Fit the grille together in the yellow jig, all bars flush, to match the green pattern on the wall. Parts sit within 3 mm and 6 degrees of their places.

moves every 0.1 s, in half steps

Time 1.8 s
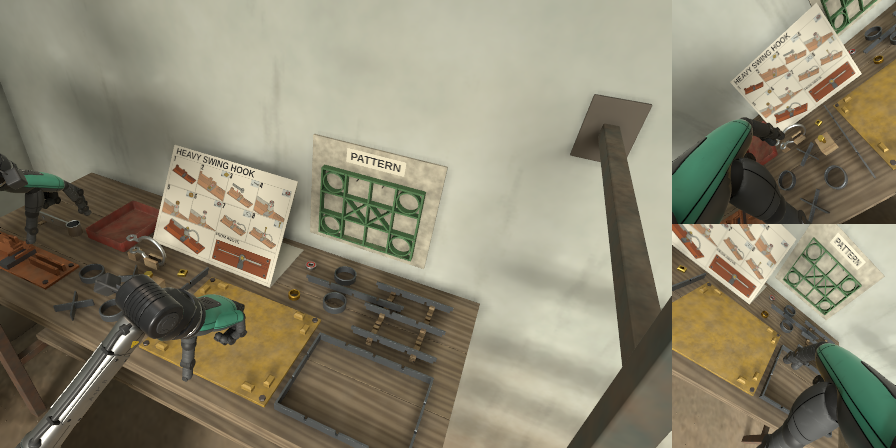C536 R455647367500600500543500590096t515488623i523606624m506606625r490539571l479538566e397643296 L364633430500600500459500409096t515512623i523394624m506394625r490460567l479461559e274594437

Ri501498501r500501495l500501494 Li501502501
R493484510500498500500t500506501i500491501m500494500 L499488517500502500500t500494501i501509501m500506500
R483460527500494500500t500511501i500486501m500488500 L497472543500504500500t500489501i500514501m500512500
R474434545500480500500t500511501i500488500m500488500 L495454573500512500500t500489501i500512500m500512500
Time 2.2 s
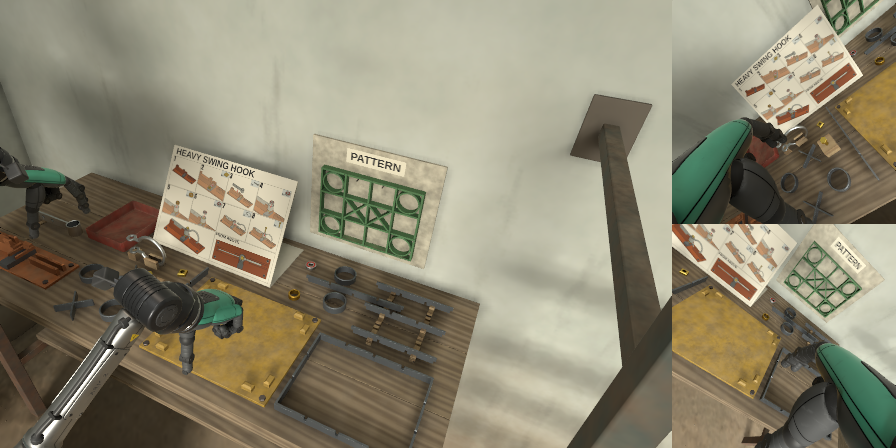C536 R454644370500600500541500591089t515494624i523596626m506600625r490540566l478539560e399642297 L364630433500600500457500410090t515506624i524404626m506400625r490460567l479461559e273593438

R466418559500464500500t500512500i500490500m500488500 L493442594500524500500t500488500i500510500m500512500
R464412563500450500500t500513500i500489500m500488500 L493432609500536500500t500487500i500511500m500512500
R464412563500444500500t500512500i500489500m500488500 L492426616500544500500t500488500i500511500m500512500
R466414559502444501500t500513500i500489500m500488500e570416526 L494428612500544500500t500487500i500511500m500512500e470472503
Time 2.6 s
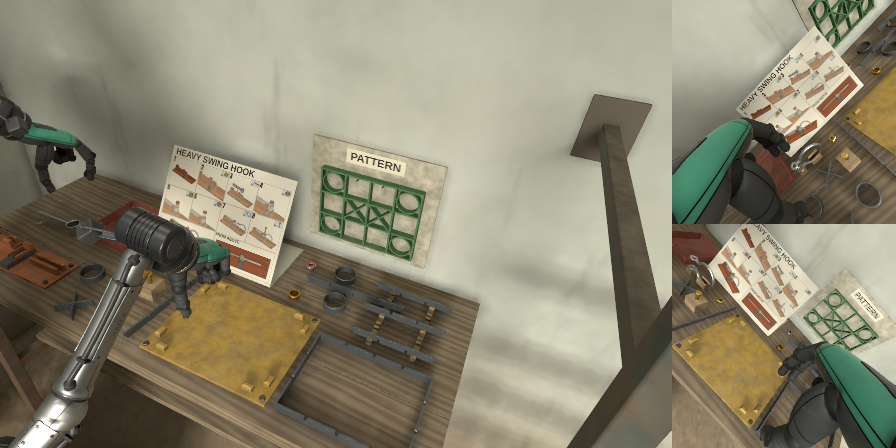C536 R448629380500600499517501599063t515507624i523584626m506586625r490540566l478539560e412632304 L363620451499600500442499419063t515493624i524416626m506414625r490460567l479461559e264589439

R464414558502446501500t500511500i500488500m500488500e566408524 L494432603501540498500t500489500i500512500m500512500
R469422552502458501500t500510500i500490500m500488500 L494442588501530498500t500490500i500511500m500512500
R473434543502472501500t500509500m500495500 L495452573501518498500t500491500i500506500m500505500
R482454529502486501500t500502500i500497500m500495500 L498468547501508498500t500498500i500503500m500505500
